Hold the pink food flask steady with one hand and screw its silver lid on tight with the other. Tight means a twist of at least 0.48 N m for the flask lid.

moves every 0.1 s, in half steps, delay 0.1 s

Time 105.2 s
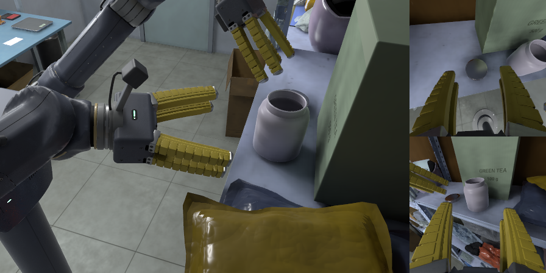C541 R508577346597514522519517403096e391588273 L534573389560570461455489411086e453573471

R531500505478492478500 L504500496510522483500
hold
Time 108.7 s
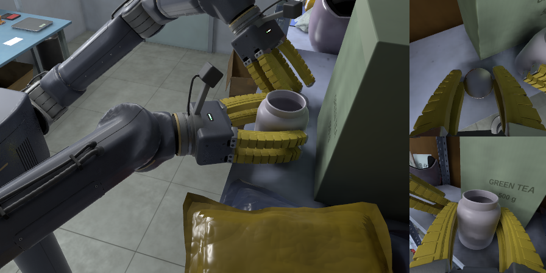C541 R533579352597505525525500403075e410592284 L544584383561567458443500418062e460581470

hold
hold
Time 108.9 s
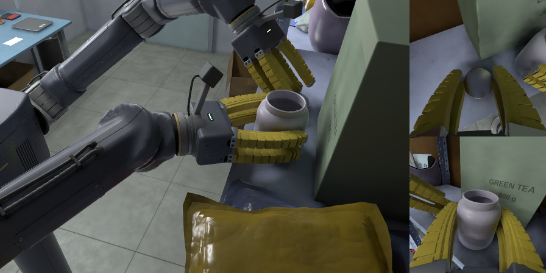C541 R533579352597505525525500403074e410592284 L544584383561567458443500418062e460581470

hold
R480488496 L492486505
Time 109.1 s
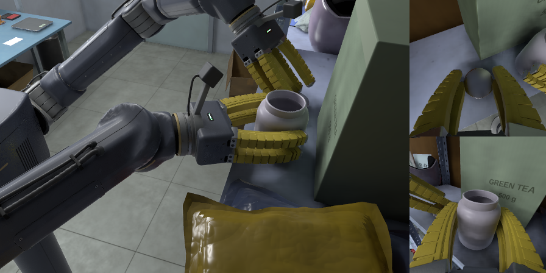C541 R533579352597505525525500403074e410592284 L544584383561567457443500418061e460581470

R457478490500498500500 L481470510
R430474483500492500500e442486463 L457462512500502500500
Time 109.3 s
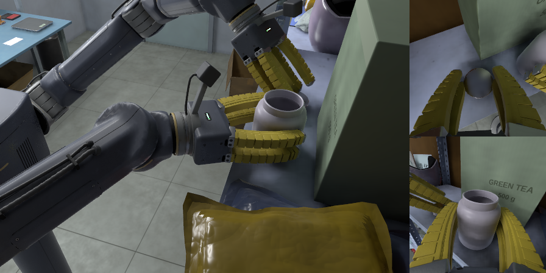C541 R530578352597505525525500403074e409592283 L543583384561567458443500418061e460581470

R414482478500486500500e429494449 L439468510500504500500
R403490475500482500500e420504439 L426484505500506500500
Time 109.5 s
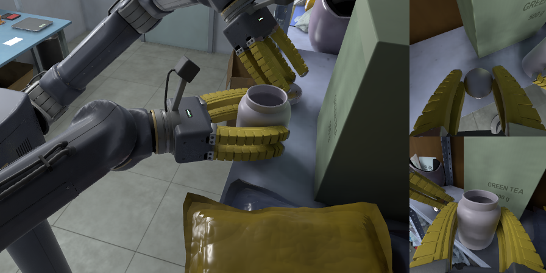C541 R523575350596505528528500404074e404591280 L538579385561567457442500418061e458578472

R399494478498480500500e418510440 L416492502500506500500
R398500484498476500500e418514442 L412498501500508502500
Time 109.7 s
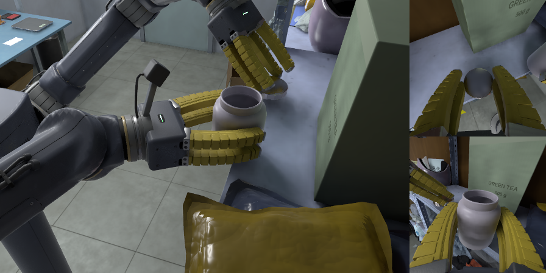C541 R513574347594505534534500406074e396591274 L530578385560566456441500419061e455576477

R401514496500476500500e425520449 L412498503500508502500
R419536518500476502500 L414502500500508502500
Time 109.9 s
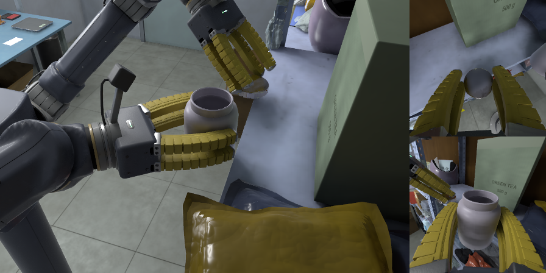C541 R502575346591505542542500409074e388593268 L521577385559566454439500421061e452574482

R444558544500478502500 L412502501500508502500
R472572565500480500500 L414504502500508502500
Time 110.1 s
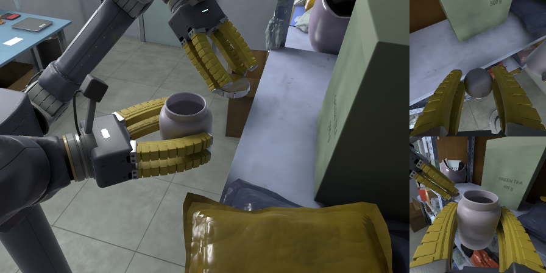C541 R494579348587505548549500413074e382595263 L512578385558566453437500422061e450573486

R491578571500482500500 L414508502500508502500
R499578574500484500500 L414514502502508502500
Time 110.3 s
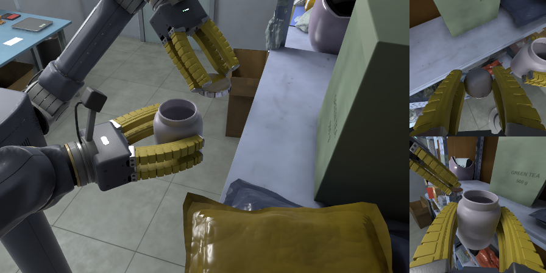C541 R492586355584505554554500416074e384600261 L503578385557566451435500424061e448572490

R501576572500486500500e563546506 L416518502502508502500
R503574570500488500500e561546510 L420524502500506502500
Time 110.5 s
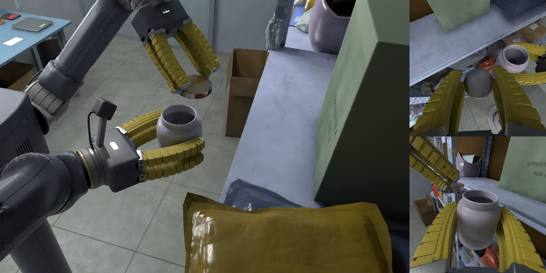C541 R492594363581505558558500419074e390605261 L494580386555567450433500426061e446571493

R500568566500488500500 L426526503500506502500
R501554552500490500500 L442524504
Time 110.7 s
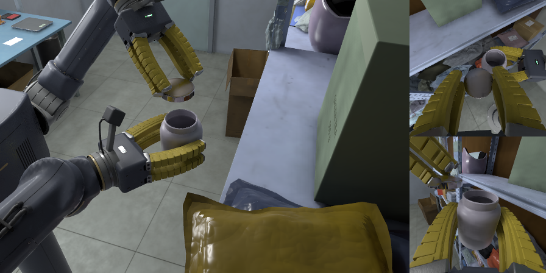C541 R492602370579505561561500421074e396610262 L486582386554567449432500427061e444571496

R501538536500492500500 L458518502500504500500e489498515
R500518518 L476510500e493498509
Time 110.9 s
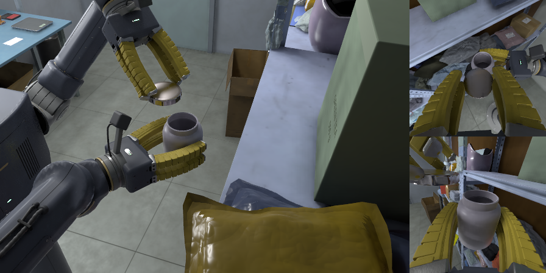C541 R492607375577505564564500423074e402615263 L480585386554567448431500428061e443571499

Le496498504
hold
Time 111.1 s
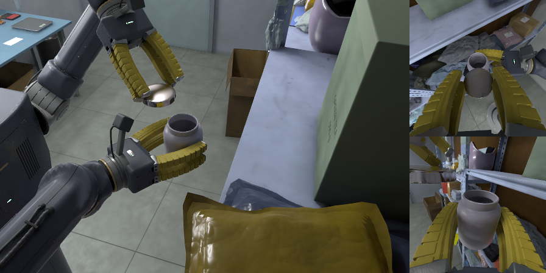C541 R492609376576505565565500424074e404617264 L478585386554566448430500429061e442570500

hold
L520504480504500504500
